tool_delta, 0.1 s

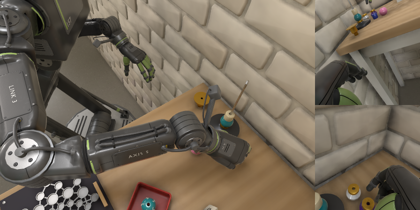R 205 564 258, 23 87 43, 88 0 -47, 36, tips 15 12 124, 15 82 125, 7 44 74, -10 40 66, -21 39 60. L -80 690 617, 13 95 -30, -82 27 50, 96, tips 15 12 123, 21 -106 124, 4 -106 125, -13 -107 122, -28 -104 102. Base. Camera 1553, 1 83 56, 100 -1 0

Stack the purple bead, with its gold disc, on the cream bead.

R462518504500500500501t500500500i500500500m500500500r500500500l501500500 L499500500 B500500500
